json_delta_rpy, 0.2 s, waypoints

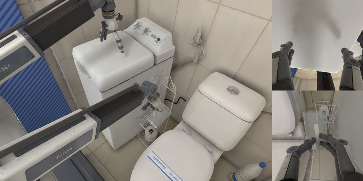R 745 -127 556, 30 -7 -95, 5 100 -6, 7, tips 0 -12 145, 12 11 146, -12 11 147. L 683 170 906, 0 0 -100, 0 -100 0, 126, tips 0 75 145, 12 -74 147, -12 -74 147. Camera 230 -453 1418, 47 46 -76, 71 -71 1

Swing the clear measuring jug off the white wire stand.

{"right": {"position": {"x": -2.4, "y": -17.9, "z": 3.8}, "rotation": {"roll": 2.0, "pitch": 1.7, "yaw": 1.0}, "grip": 0.00, "thumb": {"thumb_x": 0.0, "thumb_y": 14.3, "thumb_z": -6.4}, "index": {"index_x": 0.0, "index_y": -11.3, "index_z": -4.6}, "middle": {"middle_x": 0.0, "middle_y": -11.3, "middle_z": -4.8}}, "left": {"position": {"x": -0.1, "y": 0.0, "z": 0.0}}}
